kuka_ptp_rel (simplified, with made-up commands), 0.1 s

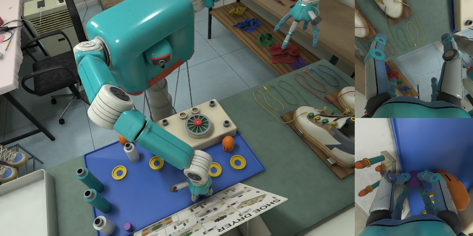R joints 98 40 -126 64 -51 54 96, 576 -281 838, 0 0 -100, -33 94 0, 21, tips 0 -18 123, 18 0 123, 0 17 123, -17 0 123. L joints 96 59 -61 75 -80 111 -51, 521 298 1145, 0 0 -100, 0 -100 0, 126, tips 0 73 123, 73 0 123, 0 -73 123, -73 0 123. Torso joints 426. Base. Camera 761 -469 1631, -48 37 -80, 70 71 -9

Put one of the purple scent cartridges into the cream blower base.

R: PTP_REL {A1 0.37, A2 0.24, A3 -0.02, A4 0.38, A5 -0.01, A6 0.13, A7 0.13}
R: GRIP(3.8)
R: SET_thumb({thumb_x 0.0, thumb_y 7.4, thumb_z -6.1})
R: SET_index({index_x -8.8, index_y 0.0, index_z -10.5})
R: SET_middle({middle_x 0.0, middle_y -8.8, middle_z -10.0})
R: SET_ring({ring_x 8.7, ring_y 0.0, ring_z -10.0})
